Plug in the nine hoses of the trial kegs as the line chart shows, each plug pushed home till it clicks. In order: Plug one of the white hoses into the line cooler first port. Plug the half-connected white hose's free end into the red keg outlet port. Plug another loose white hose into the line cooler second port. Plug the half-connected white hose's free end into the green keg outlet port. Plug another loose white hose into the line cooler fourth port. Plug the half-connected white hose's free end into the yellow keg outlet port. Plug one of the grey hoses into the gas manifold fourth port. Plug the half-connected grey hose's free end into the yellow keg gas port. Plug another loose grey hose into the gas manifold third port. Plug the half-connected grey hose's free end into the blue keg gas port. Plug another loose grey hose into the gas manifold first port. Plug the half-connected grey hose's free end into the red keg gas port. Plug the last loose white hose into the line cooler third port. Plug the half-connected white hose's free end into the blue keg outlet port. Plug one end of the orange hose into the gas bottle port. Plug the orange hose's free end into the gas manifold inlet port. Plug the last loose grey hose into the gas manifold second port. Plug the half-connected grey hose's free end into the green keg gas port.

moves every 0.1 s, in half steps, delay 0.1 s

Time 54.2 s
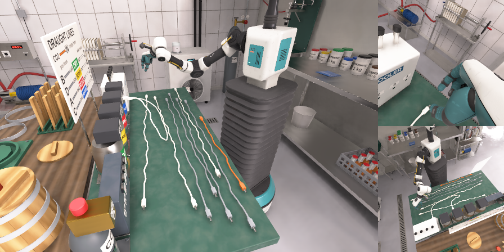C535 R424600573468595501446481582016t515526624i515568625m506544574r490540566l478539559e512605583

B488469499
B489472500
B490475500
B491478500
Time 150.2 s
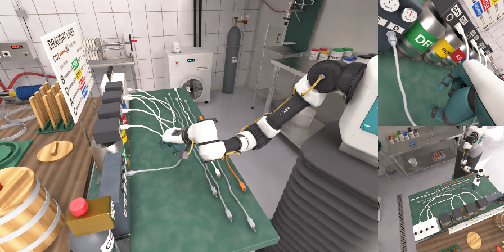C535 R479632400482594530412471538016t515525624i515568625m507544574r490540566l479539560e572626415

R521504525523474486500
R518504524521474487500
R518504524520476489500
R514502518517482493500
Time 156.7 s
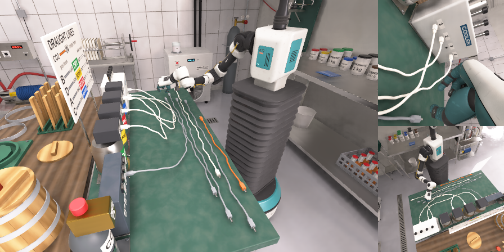C535 R455636560481584552402482494016t515525624i515568625m507544574r490540566l479539560e547619584

R510518549525474486500
R510518549524474488500
R508516546522476489500
R507512534516482491500
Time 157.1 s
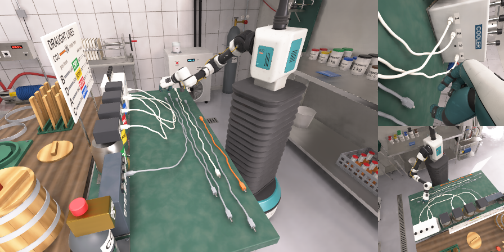C535 R456641571478575562404494473016t515525624i515568625m507544574r490540566l479539560e548605602

R504508520510488493500
R502502508505494496500
hold
hold
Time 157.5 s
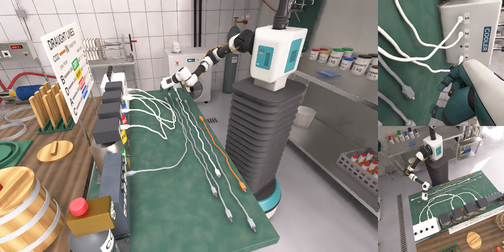C535 R457642575476572565406500466016t515525624i515568625m507544574r490540566l479539560e545592610

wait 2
R501498497
hold
R499498498
hold
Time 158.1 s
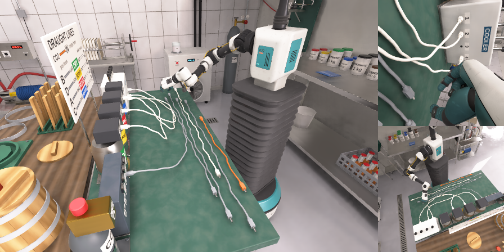C535 R457642575476572565406500466016t515525624i515568625m507544574r490540566l479539560e545592610

hold
hold
R501514497
R501532497502498499500
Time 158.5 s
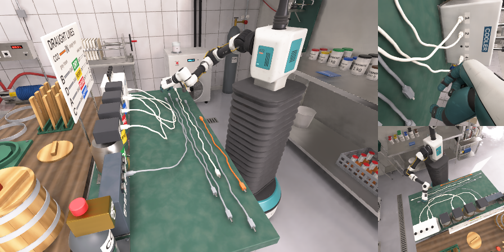C535 R456642575476572565406500466016t515525624i515568625m507544574r490540566l479539560e546592610

R501552497
R501558497
R503556497
R501544497501498502500
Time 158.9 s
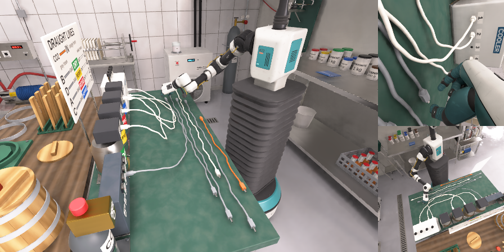C535 R457654575476572565406501465016t515525624i515568625m507544574r490540566l479539560e553607602

R500528500
R502516499
R501504497
hold
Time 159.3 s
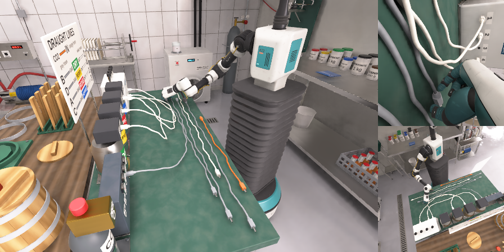C535 R457660575475572565406500465016t515525624i515568625m507544574r490540566l479539560e556614598

hold
Rt501504500i500495500
hold
Rt500504500i500495500
Rt500503500i500495500
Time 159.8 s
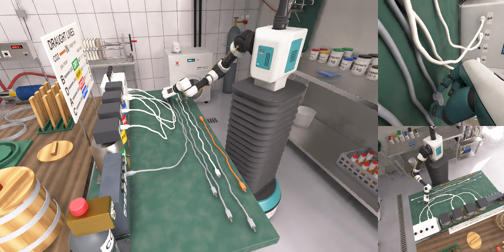C535 R457660575475572565406500465010t515529624i515564625m507544574r490540566l479539560e557614597

Rt499503500i500495500
Rt500503500i501495500
Rt500505499i501493498
Rt502518494i503481492m500500498r500500498l500500498
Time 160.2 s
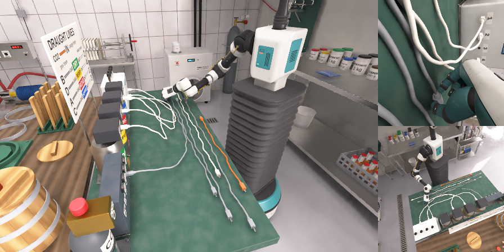C535 R457660575475572565406500465007t515530624i516561626m507544574r490540566l479539560e557614597

Rt504530487i506471485m500500497r500500497
Rt504533485i506469484m500500497l501500497
Rt504534485i506469484m500500497r500500497l501501497
Rt504533485m500500497r500500497
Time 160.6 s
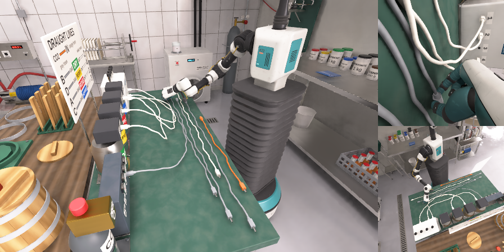C535 R457660575475572565406500465004t515532624i516559625m507544571r490540563l479539557e557614597

Ri506468483m500500497r500500497l500500498
Rm500500497r500500497l500500498
hold
Rm500500497r500501497l500501498
R499488498
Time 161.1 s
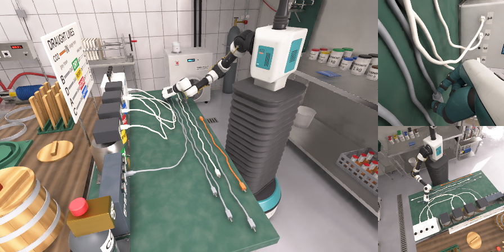C535 R457660575475572565406500465004t515532624i516559625m507544567r490540559l479540554e557614597

R501476497t505533485m500500497l500501498
R501458491500498500500
R500446479500494500500m500501498r499501499l500501499
R500440460500490500500
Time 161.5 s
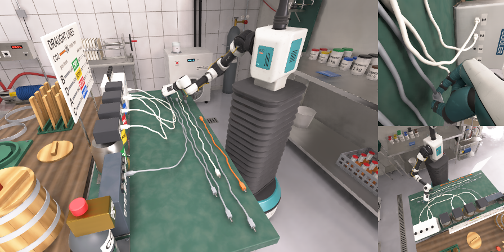C535 R457654574474572565407500464004t515532624i516559625m507544564r490541557l478541552e555611600

R500442441500484500500
R499448420500476500500r500502499
R498452404500472500500
R496456396500470500500
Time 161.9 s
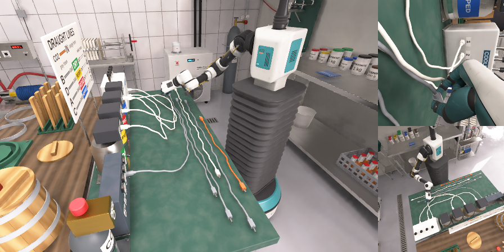C535 R456643561466572561413500451005t515532624i516559625m507545563r490543556l478541551e552611599

R495456392500468500500t504534484i506466482
R497458392500468500500
R497458394500468500500
R497458394500468500500
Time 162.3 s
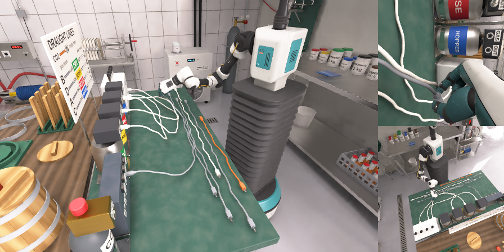C535 R455635539453572552426500433005t513533624i517559625m507545563r490543556l478541551e552624580

R497456394500468500500
R497456394500466500500
R498456396500466500500
R498458396500468500500
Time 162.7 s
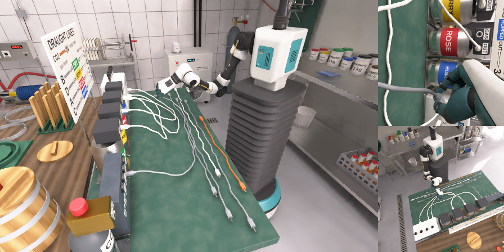C535 R454626516442572540444500417004t510533623i517558625m507545563r490543556l478541551e550631557

R498458396500468500500
R498458396499468498500
R498456396500468500500
R498456398498468501500
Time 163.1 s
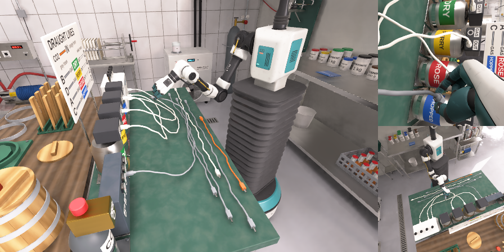C535 R453618494435572526464501407004t509533623i517558625m507545563r490543556l478541551e546629534

R496456398498468501500
R496456396500468500500t511534485
R498456396500468500500
R498456396497468499500
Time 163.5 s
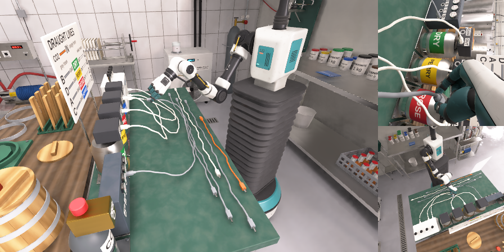C535 R451610472431572510486501401004t509533623i517558625m507545563r490543556l478541551e542623517

R496456398497468499500
R495458401498468501500
R494462403500470500500
R492476416500474500500
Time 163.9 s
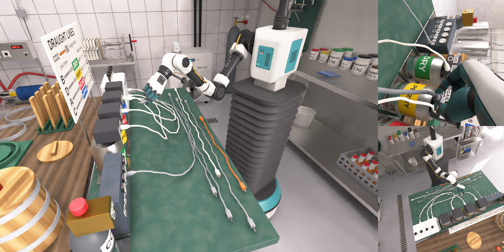C535 R450602450431572494509500400004t509533623i517558625m507545563r490543556l478541551e537612504

R485488429498478501500
R481506447498484501500t512534484
R478518463498490501500
R481522479
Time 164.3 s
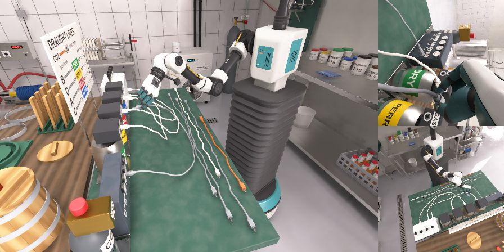C535 R446601435433572484523500403004t510533623i517558625m507545563r490543556l478541551e532603498

R486516490
hold
hold
hold
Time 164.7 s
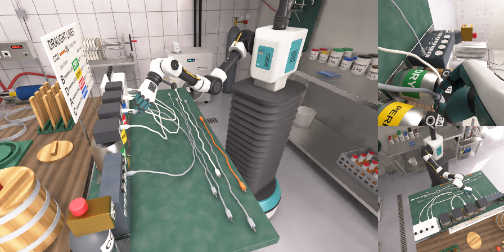C535 R443604433433572483524500403004t511533624i517558625m507545563r490543556l478541551e530601498

hold
hold
R504498501
hold
R504496501
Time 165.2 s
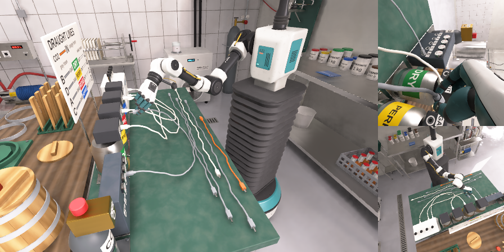C535 R444605434433572483524500403004t511533624i517558625m507545563r490543556l478541551e530601498

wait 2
R496502506502498499500
R487510513
R477518520501498497500
R472524524501498496500
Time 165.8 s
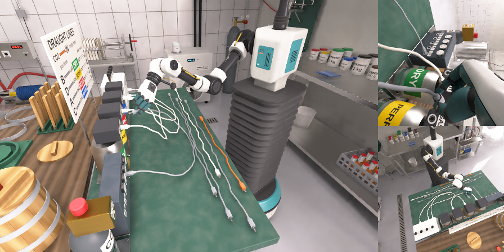C535 R442606435433572483525500403004t511533624i517558625m507545563r490543556l478541551e529601499

R468520519
R470514512499498498500
R475504502
R480498496
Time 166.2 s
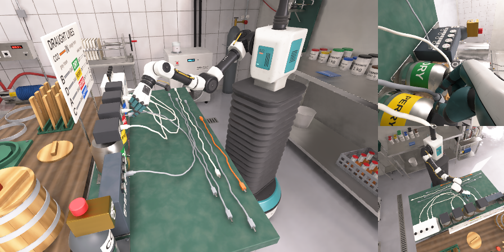C535 R435611439435574482526500403004t511533624i517558625m507545563r490543556l478541551e524599503

R485494492t512535484i506467482
R489496493
hold
Rt507535484i507468483
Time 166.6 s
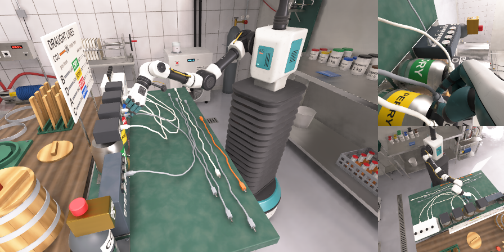C535 R432611437436574482527500404005t515532624i516558625m507545563r490543556l478541551e522595502

hold
hold
R497496497500498500500t505535484
R492496494502496499500
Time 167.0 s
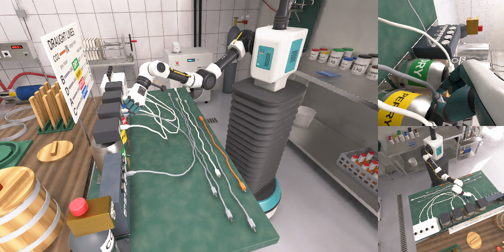C535 R432611437436574482527500404005t516532624i516558625m507545563r490543556l478541551e522595502

R489496493501494502500
R488496495501492502500t503535484i507467483
R488496495500492500500
R484496497500492500500
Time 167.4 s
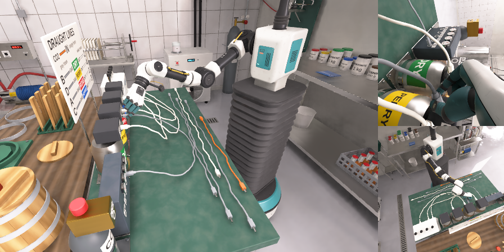C535 R430611436436574480531500405005t518532624i516558625m507545563r490543556l478541551e519591502

R480498496500492500500t499535484
R478500497501494502500
R482500497499496503500
R486500496t500535484i507467482
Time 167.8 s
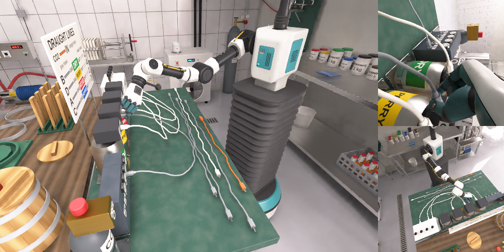C535 R428610436438575476536500407005t519532624i516558625m507545563r490543556l478541551e516585502

hold
hold
R497502497501512502500
R506502498501520502500t499527489i505474488
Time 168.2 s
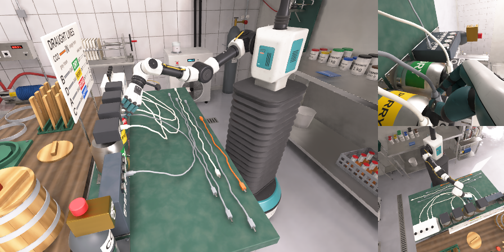C535 R428610436438575476536500407005t520532624i516558625m507545563r490543556l478541551e516585502

R506502498500516500500t500509497i501491497
Rt502499500i500501500
Rt502497500i500503500
Rt502496500i500505500
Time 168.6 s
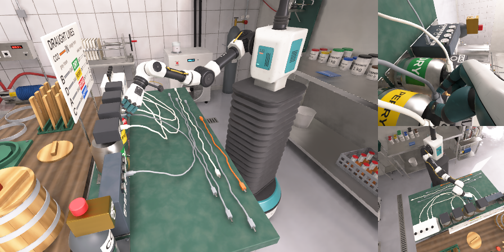C535 R429611436436574481528500404008t519529624i516559626m507545563r490543556l478541551e519590501

Rt499494500i500509500m500498503r500498503l500499502
Rt497497500i499508500m500499504r500499503l501498505
Rt496499500i499504500m500499508r500498506l500499504
Rt497501500r500499503
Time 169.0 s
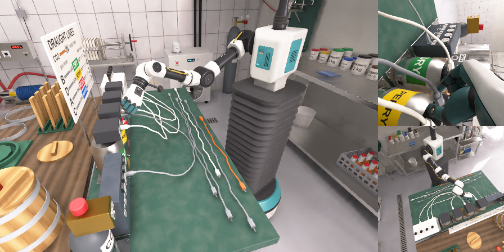C535 R428611436436575482528500404017t518525624i515568625m507544566r490542559l478540554e519590501

R506490500m499500506l500500502
R511482503t499501500m499500503r500500502
R523468505
R534456508m500500502r500500502l500500502
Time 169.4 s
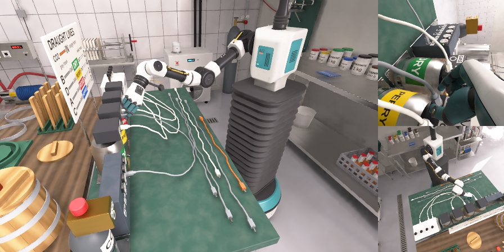C535 R430609436436574482528500404015t515526624i515568625m506543573r490541562l478540557e520591501

R549448514r500500502
R559452521499504498500r500500502
R560462537495510491500r500500502l501500501
R553476554491518484500t500499500
